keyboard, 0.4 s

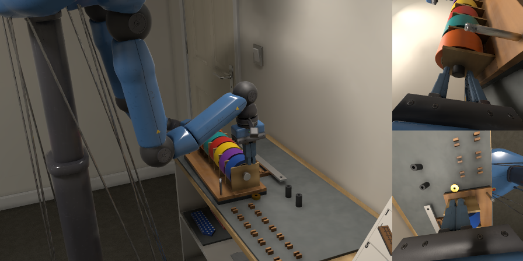R 129 654 1373, 5 100 3, -95 5 -31, 5. L -1 727 1771, 80 0 -60, 0 100 0, 34. Base. Camera 814, -2 37 93, 100 7 0

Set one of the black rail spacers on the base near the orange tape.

R> w1 z3 L> a7 r50 w21
